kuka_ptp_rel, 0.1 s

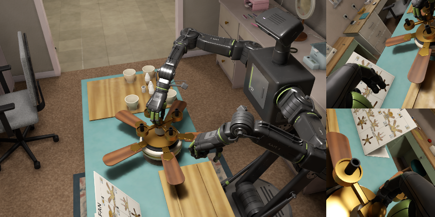R joints 98 35 -101 95 87 -48 16, 523 -60 213, 0 0 -100, 68 73 0, 21, tips 16 28 124, 23 64 125, 5 62 125, -9 40 58, -21 40 53. L joints 119 77 -94 102 107 -76 -7, 433 346 368, 0 -1 -100, -82 57 0, 49, tips 15 -15 124, 24 -78 125, 6 -79 126, -9 -40 66, -22 -39 60. Torso joints 461. Base. Camera 709 1088 1220, -14 -77 -63, -98 21 -4

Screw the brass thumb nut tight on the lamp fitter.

R: PTP_REL {A1 0.81, A2 -1.09, A3 -0.75, A4 1.57, A5 -5.56, A6 -3.52, A7 13.06}
R: GRIP(5.6)
L: PTP_REL {A1 0.01, A2 0.00, A3 0.00, A4 0.05, A5 -0.02, A6 0.01, A7 0.05}
L: GRIP(48.6)
